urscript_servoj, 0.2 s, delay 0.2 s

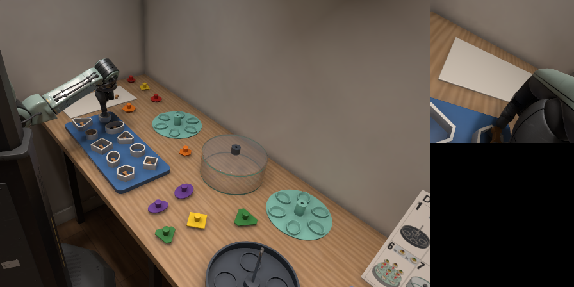R joints 65 1 109 35 -93 -61, 365 -321 76, 2 0 -100, 100 4 2, 13, tips 20 33 149, 21 76 150, 8 54 76, -13 52 67. Torso joints 774. Base. Camera -919 -326 812, 75 -31 -58, -31 -95 10
servoj([1.1392, 0.0206, 1.8985, 0.6068, -1.6188, -1.0603])
rq_move(226)
set_thumb([0.020, 0.033, 0.149])
set_index([0.021, 0.076, 0.150])
set_middle([0.008, 0.054, 0.076])
set_ring([-0.013, 0.052, 0.067])
set_torso([0.774])
set_base([0.000, 0.000, 0.0000])

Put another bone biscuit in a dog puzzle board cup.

servoj([1.1402, 0.0205, 1.8906, 0.6014, -1.6175, -1.0648])
rq_move(255)
set_thumb([0.020, 0.037, 0.148])
set_index([0.021, 0.072, 0.149])
set_middle([0.008, 0.053, 0.079])
set_ring([-0.013, 0.051, 0.070])
set_base([0.000, 0.000, 0.0002])
